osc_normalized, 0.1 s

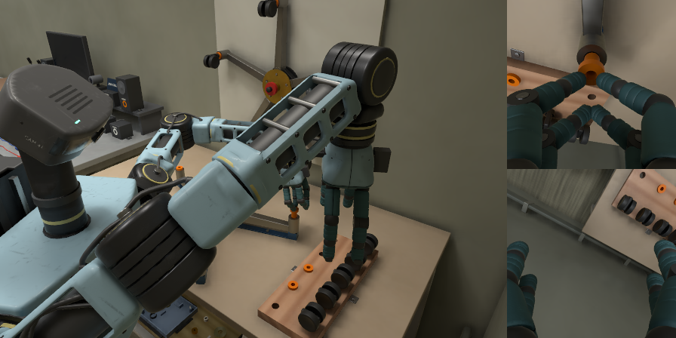R 474 35 398, 0 0 -100, 0 100 0, 112, tips 19 -66 131, 19 66 131, -19 66 131, -19 -66 131. L 420 489 127, 26 -7 -96, 22 98 -2, 8, tips 18 12 130, 19 -13 130, -19 -5 130, -19 5 130. Base. Camera 409 -406 715, -13 88 -46, 99 14 -1

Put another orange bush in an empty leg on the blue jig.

[0.000, 0.000, 0.000, 0.000, 0.000, 0.000, -1.00, 0.000, 0.000, 0.000, 0.000, 0.000, 0.000, 0.000, 0.000, 0.000, 0.000, 0.000, 0.000, 0.002, 0.001, -0.007, -0.015, 0.011, 0.000, 1.00, 0.000, 0.000, 0.000, 0.000, 0.000, 0.000, 0.000, 0.000, 0.000, 0.000, 0.000, 0.000, 0.000, 0.000, 0.000]
